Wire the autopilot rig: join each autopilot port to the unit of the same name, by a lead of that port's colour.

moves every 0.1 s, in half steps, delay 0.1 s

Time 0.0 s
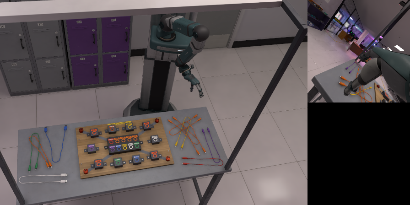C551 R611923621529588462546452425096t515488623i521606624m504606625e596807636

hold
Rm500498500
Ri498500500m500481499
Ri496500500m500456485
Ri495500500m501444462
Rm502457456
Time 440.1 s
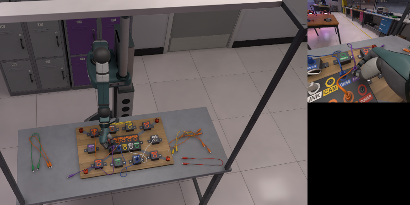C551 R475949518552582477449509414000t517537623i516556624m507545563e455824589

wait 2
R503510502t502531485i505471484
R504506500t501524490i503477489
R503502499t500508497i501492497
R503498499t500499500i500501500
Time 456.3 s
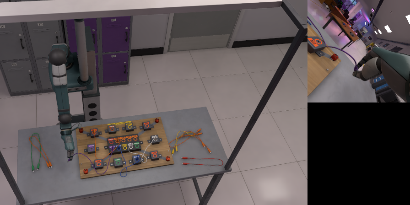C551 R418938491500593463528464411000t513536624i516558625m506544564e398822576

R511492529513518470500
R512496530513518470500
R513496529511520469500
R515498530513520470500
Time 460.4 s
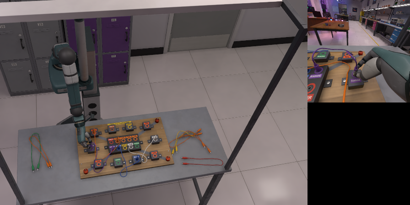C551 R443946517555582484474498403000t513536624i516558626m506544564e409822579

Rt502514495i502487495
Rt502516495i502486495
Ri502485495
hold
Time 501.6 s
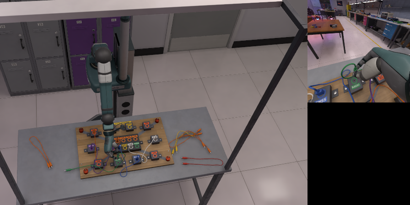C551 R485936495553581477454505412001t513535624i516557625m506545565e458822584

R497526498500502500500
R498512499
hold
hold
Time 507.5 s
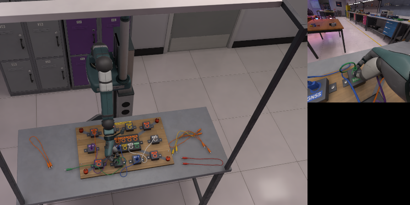C551 R486949496555580475453505412000t514536624i517556625m506545563e459831578

hold
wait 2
R501514503
hold
R502516501
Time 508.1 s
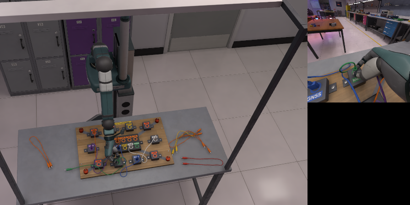C551 R486949496555580475453505412000t514536624i517556625m506545563e459831578

R503516502
R502516504
R501516505
R500516504
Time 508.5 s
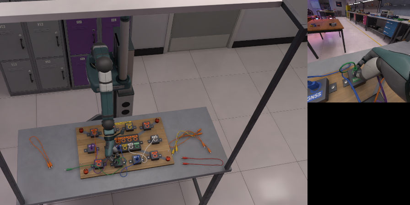C551 R486949496555580475453505412000t514536624i517556625m506545563e459831578

R498516503
hold
R501514503
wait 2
R502506501t500509498i501491497
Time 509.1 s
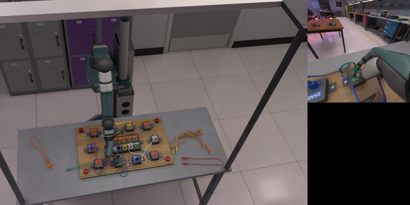C551 R486949496555580475453505412000t515536624i517556625m506545563e459831578

R502500501t501500500i500499500
R502500501t500498500i500502500
R502500501t501496500i500504500
Rt501496500i500504500
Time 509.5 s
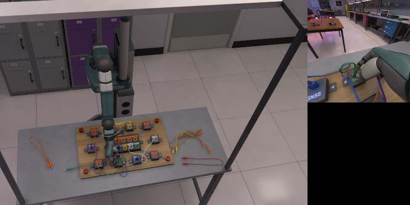C551 R486949496555580476453506412002t514534624i517558625m506545563e459831578

Rt500496500
Ri499502500m500500502
Rt500499500i499502500m500499506
R497496501i499502500m500499504
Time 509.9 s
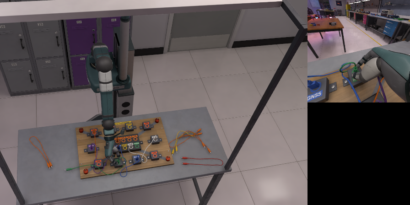C551 R486949496555580476453506412008t515530624i517562625m506544564e459831578

R487484506m500499507
R474466513500504500500i499501500
R470440512499504502500m500500505
R468424507499500506500t500495500i499505500
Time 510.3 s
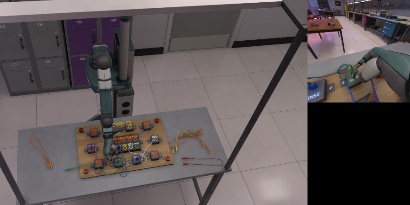C551 R483944497554580475451506413009t515530624i516564625m506543571e458827580

R457428498500492516500m500500502
R442448492499486525500
R432466486498482531500m500500501
R431478483499480534500
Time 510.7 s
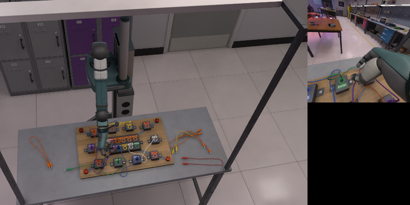C551 R472931497544587477457498410015t514525624i515569625m507543574e453817587

R433486484499480534500
R435492485500480532500
R433496484500480532500
R433498484501480533500
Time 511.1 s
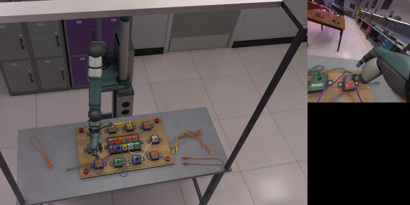C551 R458929493525595482472489405016t515525624i515569626m507543574e447815588

R433500484502480532500
R435500485502480532500
R435500485502478532500
R434500487502478532500
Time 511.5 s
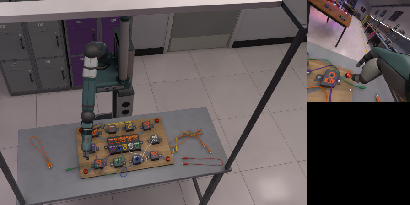C551 R444929490505599485490486402016t515525624i515569626m507543574e442817587

R432504486502478532500
R434510487505478531500
R435522485505478531500
R435534485505478531500
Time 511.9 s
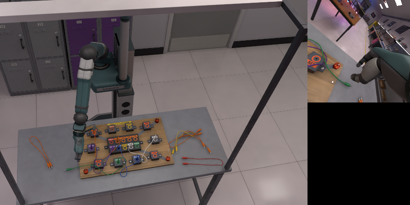C551 R429930487485598487509489401016t515525624i515569626m507543574e438819585

R436550486506478529500
R442564489505480526500
R458574492502486520500
R477574496501492510500
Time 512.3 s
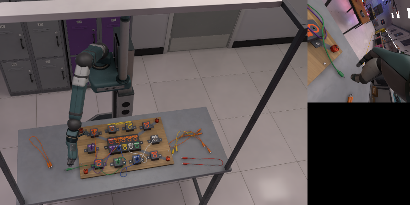C551 R416942484467594488525496403016t515525624i515569626m507543574e433828579

R491558499
R497536501
R501516503
hold
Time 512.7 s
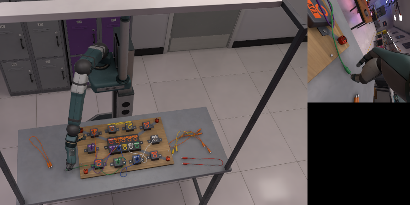C551 R414952484465593487527497404016t515525624i515569626m507543574e431836575

hold
hold
R501516498501502498500t501503499i501497499
R502532497501504494500t501507499i501493499m500500498
R502536497501504494500t500505500i500495500m500500501
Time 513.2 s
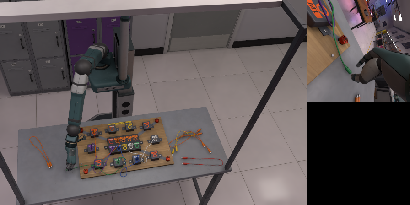C551 R414954484465593488527497404015t515525624i515568625m507543574e431838574

R503528499m500500501
R502516501500500500500t500502501i500498501
R499510502500500500500t500502499i500497499m500501500
R500506500t500501500i500498500
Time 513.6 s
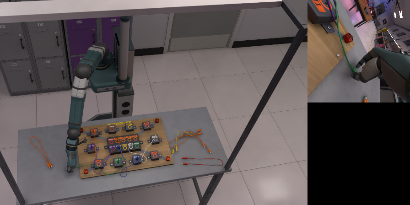C551 R415960483467594489525497403008t515531624i515563625m507543574e431842572

R500506500
Rt500503501i500497501
Ri501495500
Rt501504500i501494500
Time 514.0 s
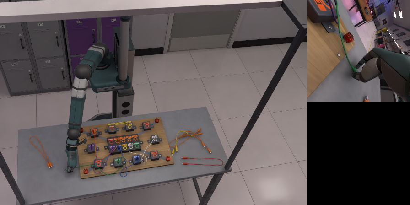C551 R415960483467594489525497403006t514532624i515561626m507544574e431843572

Rt501506500i501493500
Rt501503500i500499500
Rt501506498i500495498
Rt502510496i501491496m500500497
